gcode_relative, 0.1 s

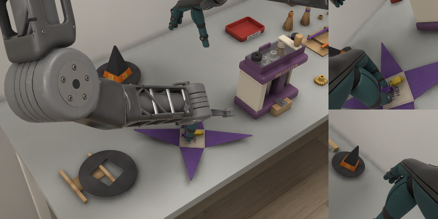R 221 -137 170, 1 0 -100, 94 34 1, 96, tips 15 -12 123, 21 106 124, 4 106 125, -13 107 122. L 26 -38 24, -1 0 -100, -95 31 0, 7, tips 16 -31 124, 16 -60 126, 7 -45 63, -11 -43 56. Base. Camera -629 335 826, 65 -31 -69, -43 -90 0

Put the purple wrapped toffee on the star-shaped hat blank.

T2 G91 G1 X5.5 Y5.9 Z8.6 A-0.3 B-0.4 C-0.5 S29.3
T2 M100 (thumb) 0.0 10.7 -0.1
T2 M100 (index) -0.9 -10.2 -0.2
T2 M100 (middle) 0.0 3.0 2.0
T2 M100 (ring) 1.0 1.0 4.0
